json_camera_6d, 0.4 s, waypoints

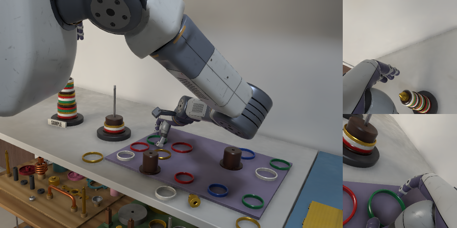R -33 90 1148, -22 84 50, -35 -55 76, 84, tips 51 8 105, 22 82 126, 5 132 118, -15 127 113, -33 116 94. L -336 -260 1100, -7 94 32, -14 31 -94, 96, tips 15 12 123, 21 -106 124, 4 -106 125, -13 -107 122, -28 -104 102. Base. Camera 468, 7 -94 -32
{"right": {"position": [-0.033, 0.090, 1.148], "rotation": [-0.911, 0.003, -0.413, -0.347, -0.548, 0.761], "gripper": 0.084, "thumb": [0.051, 0.008, 0.105], "index": [0.022, 0.082, 0.126], "middle": [0.005, 0.132, 0.118], "ring": [-0.015, 0.127, 0.113], "little": [-0.033, 0.116, 0.094]}, "left": {"position": [-0.336, -0.260, 1.100], "rotation": [0.987, 0.113, -0.111, -0.141, 0.308, -0.941], "gripper": 0.096, "thumb": [0.015, 0.012, 0.123], "index": [0.021, -0.106, 0.124], "middle": [0.004, -0.106, 0.125], "ring": [-0.013, -0.107, 0.122], "little": [-0.028, -0.104, 0.102]}, "base": [0.000, 0.000, 0.000]}

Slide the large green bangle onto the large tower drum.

{"right": {"position": [-0.088, -0.052, 1.123], "rotation": [-0.928, -0.018, -0.372, -0.300, -0.553, 0.777], "gripper": 0.069, "thumb": [0.049, 0.010, 0.105], "index": [0.022, 0.074, 0.125], "middle": [0.005, 0.132, 0.118], "ring": [-0.015, 0.128, 0.113], "little": [-0.033, 0.116, 0.094]}, "left": {"position": [-0.335, -0.260, 1.101], "rotation": [0.987, 0.113, -0.111, -0.141, 0.308, -0.941], "gripper": 0.096, "thumb": [0.015, 0.012, 0.123], "index": [0.021, -0.106, 0.124], "middle": [0.004, -0.106, 0.125], "ring": [-0.013, -0.107, 0.122], "little": [-0.028, -0.104, 0.102]}, "base": [0.000, 0.000, 0.000]}
